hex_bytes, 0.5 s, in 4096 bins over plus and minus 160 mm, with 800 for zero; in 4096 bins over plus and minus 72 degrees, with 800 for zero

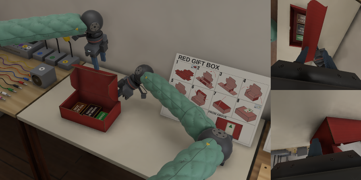R -119 894 1111, -74 67 -2, 2 0 -100, 0. L -158 684 1099, 6 99 14, 42 -15 90, 50. Base. Camera 948, 0 60 80, 100 1 0

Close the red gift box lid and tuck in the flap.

7F286981C7F47FF7EDFFF82275C9028008008008C4800800800
